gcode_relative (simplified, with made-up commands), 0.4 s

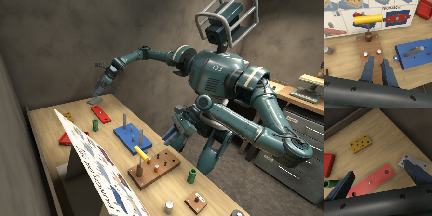R 507 -449 139, 59 -23 -78, -39 -92 -1, 110. L 451 118 153, 56 -25 -79, -42 -91 -1, 19. Base. Camera 832 463 594, -60 -62 -50, -76 64 11

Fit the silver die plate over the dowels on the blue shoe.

T1 G91 G1 X-11.5 Y-40.9 Z-28.3 A0.3 B0.6 C-15.7 S110.0
